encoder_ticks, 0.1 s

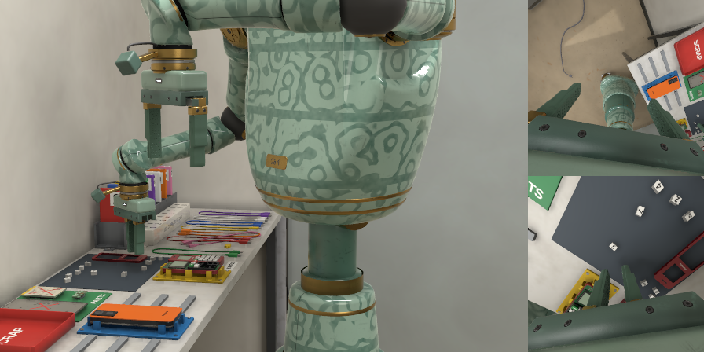R joints -28 33 13 106 65 -97 24, 206 -445 61, 0 1 -100, 5 -100 -1, 21. L joints 90 34 -89 102 124 -109 103, 441 134 360, 0 0 -100, 0 -100 0, 110. Torso joints 500. Base. Camera 1001 1070 503, -60 -78 -16, -79 61 0
1727,2423,2201,3249,2790,950,2318,21,3070,2432,1031,3206,3454,804,3223,110,500,0,0,2048

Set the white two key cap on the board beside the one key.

1836,2434,2230,3115,2813,932,2414,21,3070,2431,1031,3205,3454,804,3222,110,500,0,0,2048
